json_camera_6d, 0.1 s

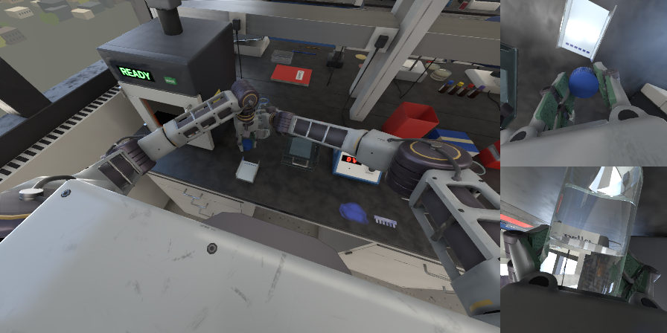R 58 -255 832, -35 -39 85, -92 33 -22, 105. L -15 -102 726, 1 55 84, -94 29 -18, 45. Camera 657, 0 -56 -83
{"right": {"position": [0.058, -0.255, 0.832], "rotation": [0.199, 0.860, 0.470, -0.917, 0.333, -0.220], "gripper": 0.105}, "left": {"position": [-0.015, -0.102, 0.726], "rotation": [0.339, 0.785, -0.518, -0.941, 0.287, -0.181], "gripper": 0.045}}

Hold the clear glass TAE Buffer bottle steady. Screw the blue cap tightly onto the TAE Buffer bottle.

{"right": {"position": [0.056, -0.255, 0.832], "rotation": [0.199, 0.860, 0.470, -0.916, 0.333, -0.222], "gripper": 0.094}, "left": {"position": [-0.015, -0.116, 0.709], "rotation": [0.667, 0.622, -0.411, -0.745, 0.559, -0.363], "gripper": 0.035}}
